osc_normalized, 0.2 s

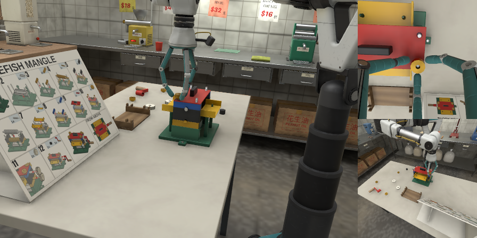R 492 -141 154, 0 0 -100, 88 47 0, 34, tips 0 -23 199, 20 12 200, -20 12 199. Base. Camera 823 756 413, -33 -88 -34, -94 33 6

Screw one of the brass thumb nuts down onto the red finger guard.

[-0.001, 0.003, 0.001, 0.001, 0.000, 0.009, 0.62, 0.000, 0.000, 0.000, 0.000, 0.000, 0.000, 0.000, 0.000, 0.000, 0.000, 0.000, 0.000]
